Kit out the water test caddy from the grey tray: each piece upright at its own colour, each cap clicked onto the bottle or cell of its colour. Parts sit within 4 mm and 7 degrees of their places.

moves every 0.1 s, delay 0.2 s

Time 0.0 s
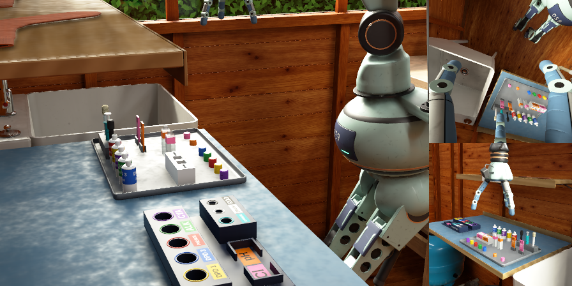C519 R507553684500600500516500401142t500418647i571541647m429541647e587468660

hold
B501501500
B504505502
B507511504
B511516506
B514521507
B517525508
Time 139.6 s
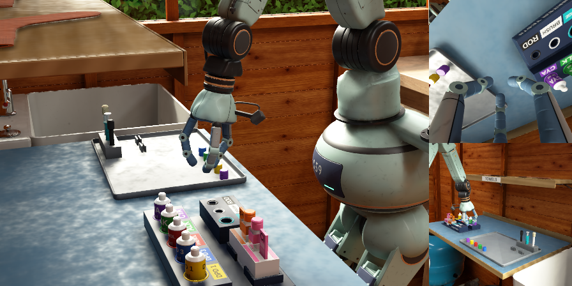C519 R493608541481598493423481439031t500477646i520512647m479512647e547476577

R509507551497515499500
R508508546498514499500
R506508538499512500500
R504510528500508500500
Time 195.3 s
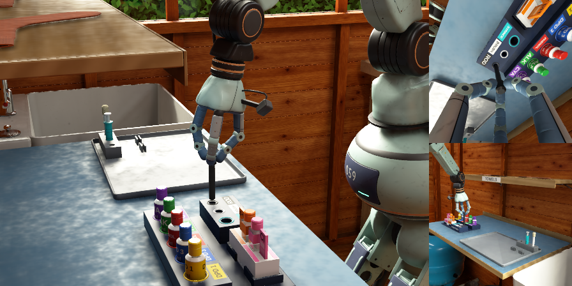C519 R496596513483598495410482459013t500485646i513507646m488507646e560481558

R500506500
R500508500
R500510500
R500514500
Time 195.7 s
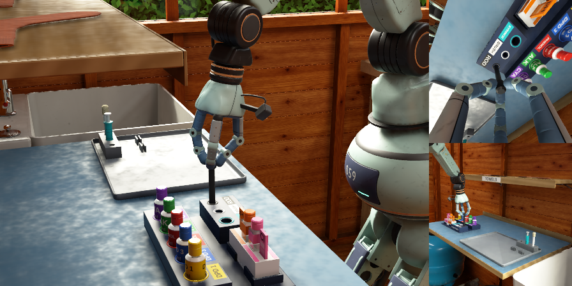C519 R496599513483598495410482459013t500485646i513507646m488507646e559482558

R500516500
R500513500
R500508500
R500504500
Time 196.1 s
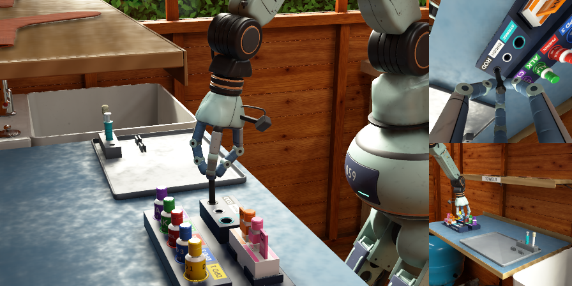C519 R496605513483598495410482459013t500485646i513507646m488507646e557484556

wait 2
R500500500t500504498i495497498m505497498
Rt500499500i499500500m500499500
R500499500t500498500i502501500m498501500
R500497500t500496500i504502500m497502500
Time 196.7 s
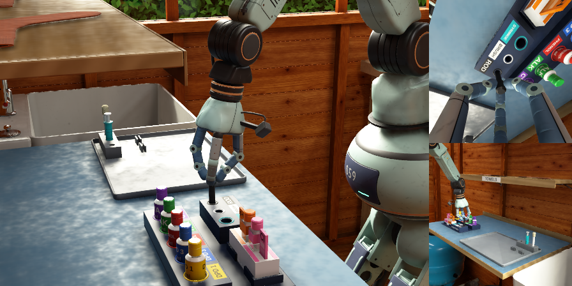C519 R496606513483598495410482459014t500484646i513507646m487507646e557485556

R500491500t500493500i507504500m493505500
R499484501
R496480507
R490481516
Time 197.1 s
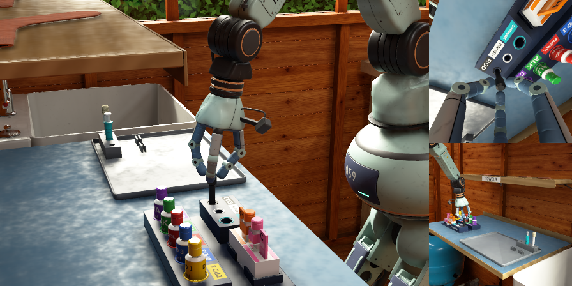C519 R496602513483598495410482459028t500478646i519511646m481511646e558483557

R482487530
R474492542
R471496549500500501500
R469498551
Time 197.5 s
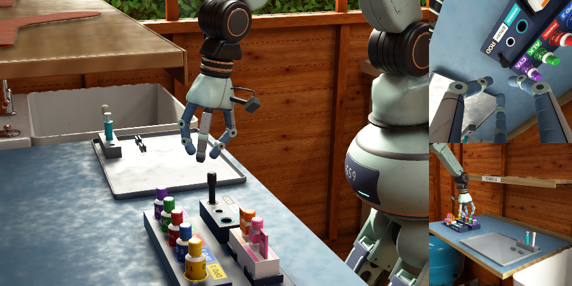C519 R488596526483598495410482459032t500476646i521512646m479512647e558481563

R469498552
R469497552
R468497553500500501500
R469497551
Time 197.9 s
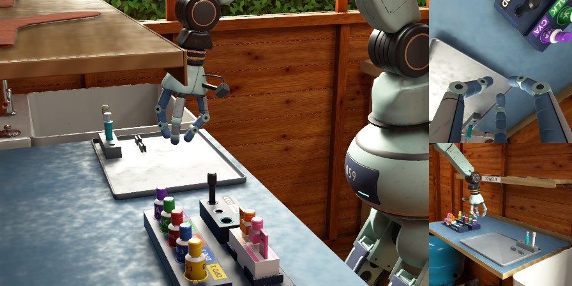C519 R475595548482598494411481459032t500476646i521512646m479512647e553482572

R469498551
R469498552501500501500
R469497552
R469497552500500502500
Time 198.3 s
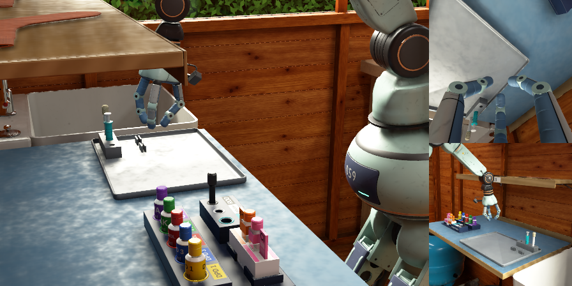C519 R461593571481598494411480459032t500476646i521512646m479512647e546486580

R469497552
R469497552
R469498551
R468498552
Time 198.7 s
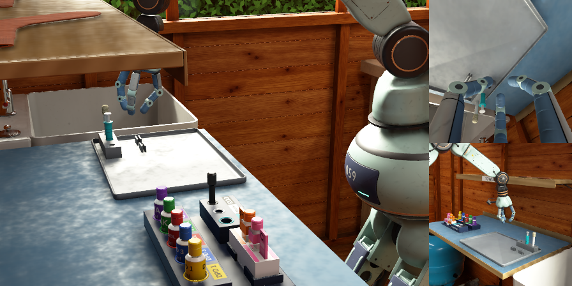C519 R448592594480598493411479459032t500476646i521512646m479512647e538493589

R470498550
R471498549500501502500
R474499543
R478501536
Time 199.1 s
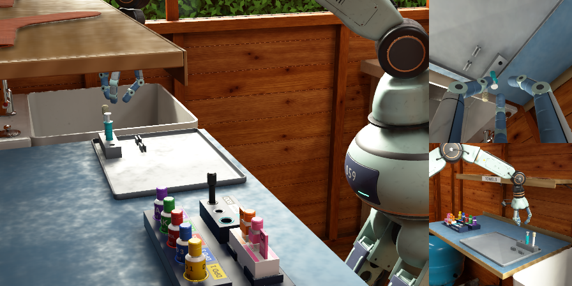C519 R434591616479598493411478460032t500476646i521512646m479512647e528505600

R484506525
R490509516
R495507508
hold
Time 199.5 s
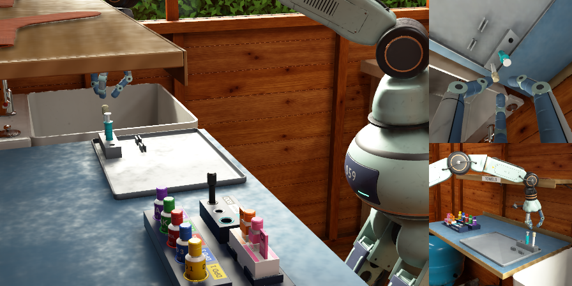C519 R427593628479597493411478460032t500476646i521512646m479512647e522517607

hold
hold
hold
R500505500
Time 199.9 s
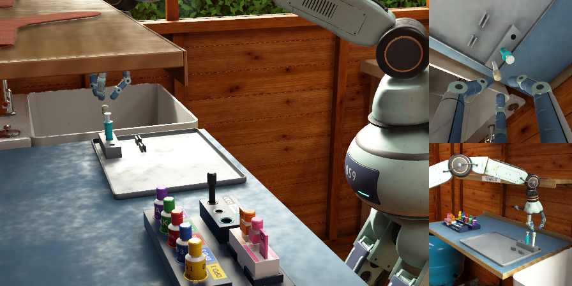C519 R427594629478597493411478460032t500476646i521512646m479512647e522518608

R500511500
R499516500
R499517500500499501500
R500516500
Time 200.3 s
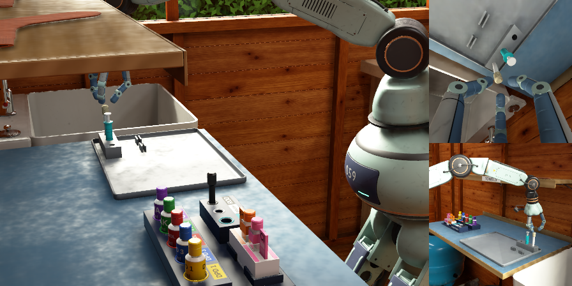C519 R427598629478597493411478460032t500476646i521512646m479512647e522520608

R501513500500500500500
R500507500
hold
hold
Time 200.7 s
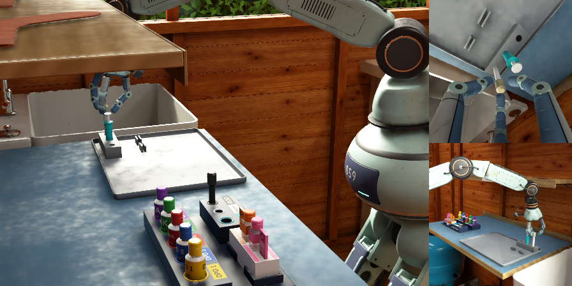C519 R427603629478597493412477459032t500476646i521512646m479512647e521521608

hold
Rt500504500i496498500m504497500
hold
Rt500504500i496498500m504497500
Rt500504500i496498500m505497500
Rt500504500i496498500m505498500
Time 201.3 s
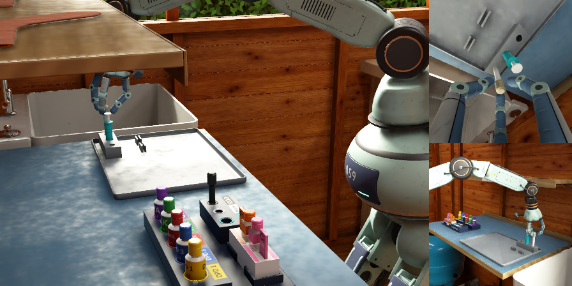C519 R427603629478597493412477459025t500480646i518510647m482510647e521521608

Rt500504500i496498500m505498500
Rt500504500i496497500m505497500
Rt500504500i495497500m505497500
Rt500502499i496498498m504498498
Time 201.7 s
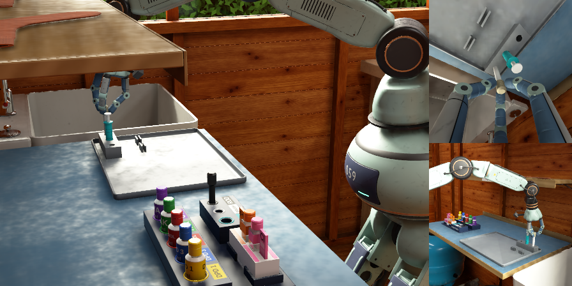C519 R427603629478597493412477459015t500484646i514508647m487508647e521521608

Rt500505497i492496495m508495495
Rt500508495i488494492m512493492
Ri489494494m511494493
hold
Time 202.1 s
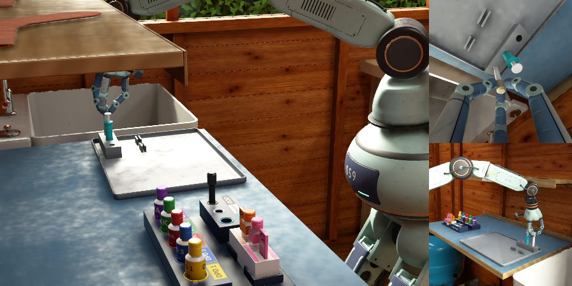C519 R427603629478597493412477459012t500485646i513507646m489506647e521521608

hold
R500490500t500507497
R500480500
R500474499
R501473499
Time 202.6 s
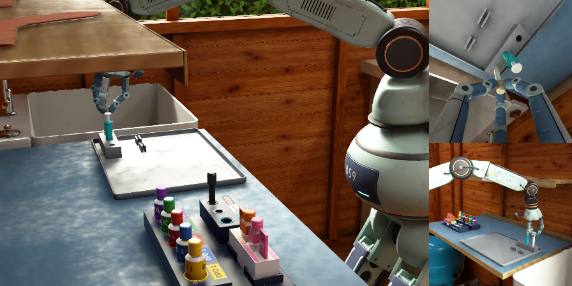C519 R427600629478597493412477459012t500485646i513507646m489506646e522519608

R502466496
R505458492
R512455481
R518454470
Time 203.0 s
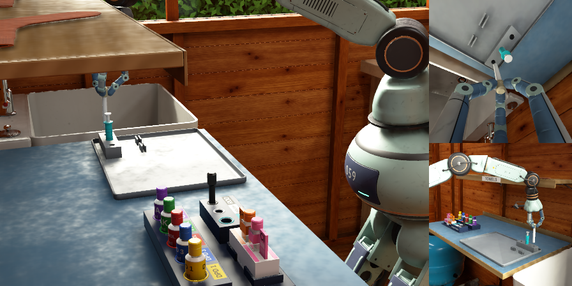C519 R427587628478597493412477459012t500485646i513507646m489506646e524513606

R523462461
R527471454
R529481449
R530487447
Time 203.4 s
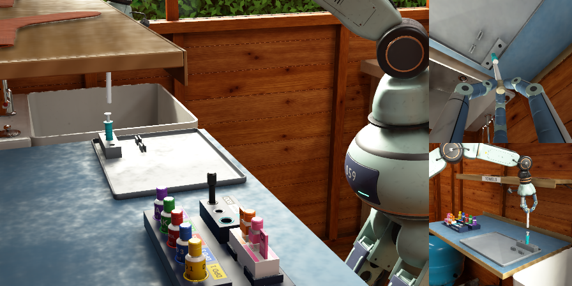C519 R435569614477597493412477459012t500485646i513507646m489506646e535496597

R531493447500500499500
R531497447
R531500447
R531502447
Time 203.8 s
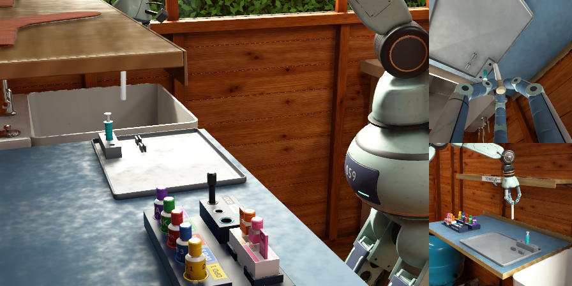C519 R449564591478597494412477459012t500485646i513507646m489506646e549483586

R531503447m509495495
R530504447
R531504447
R531504448
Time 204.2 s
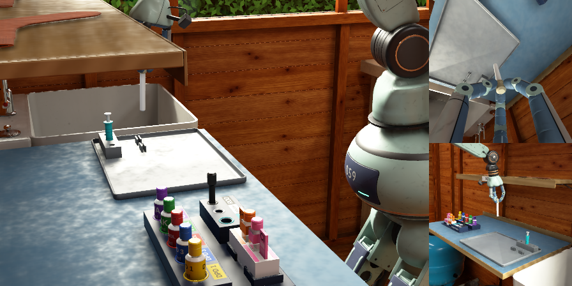C519 R462565567478597494411477459012t500485646i513507646m489506646e560477579

R531504447
R530504447
R531505446
R531506447
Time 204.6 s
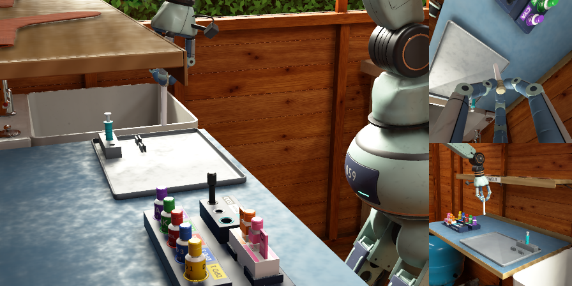C519 R476567544478597494411477459012t500485646i513507646m489506646e567474573

R531509447500500499500
R530514449t500508496i490494494
R527521453
R524527458
